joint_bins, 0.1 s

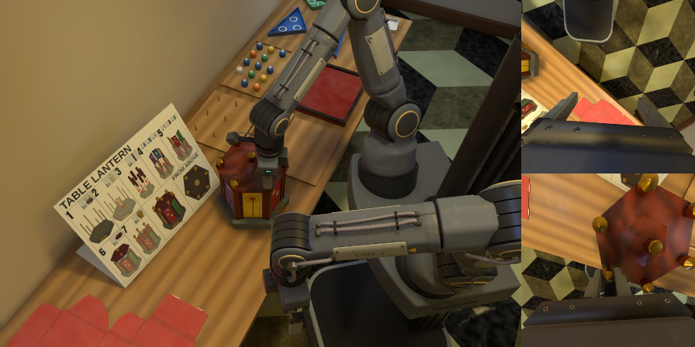R joints -14 22 2 114 -26 52 -132, 394 -145 1015, 1 0 -100, -26 -97 -1, 23. L joints -10 15 -2 96 -20 73 15, 435 222 1124, 0 0 -100, 0 100 0, 110. Torso joints 575. Base. Camera 556 573 1987, -12 -60 -79, -98 20 0

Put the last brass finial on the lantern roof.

132 129 132 128 126 128 109 0 128 128 128 128 128 128 128 255 128 128 128 128
